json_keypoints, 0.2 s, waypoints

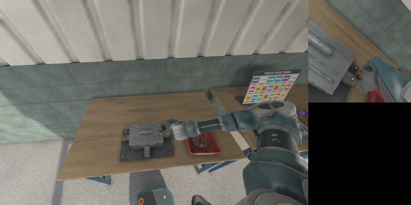R 455 -158 919, 0 0 -100, 100 1 0, 5, tips 15 32 124, 16 60 126, 7 44 66, -10 42 58, -22 41 53. Base. Head -8 47. Camera 132 -16 1570, 67 -9 -73, -14 -99 0
{"arm": {"points": [454.6, -157.2, 1038.7, 442.6, -158.0, 918.6, 467.6, -157.6, 918.7], "thumb": [15.0, 32.0, 123.9], "index": [15.8, 60.1, 125.8], "middle": [6.5, 44.0, 65.6], "ring": [-10.4, 41.7, 58.3], "little": [-21.6, 40.8, 53.1]}, "base": [0.0, 0.0, 0.000], "head": [-0.141, 0.819]}

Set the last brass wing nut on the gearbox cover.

{"arm": {"points": [457.1, -157.4, 1027.2, 447.5, -158.2, 907.2, 467.5, -157.9, 907.3], "thumb": [16.2, 38.5, 122.1], "index": [16.6, 53.5, 124.0], "middle": [6.4, 43.9, 65.4], "ring": [-10.6, 42.0, 57.9], "little": [-20.9, 40.0, 53.2]}, "base": [0.1, -0.1, 0.000]}
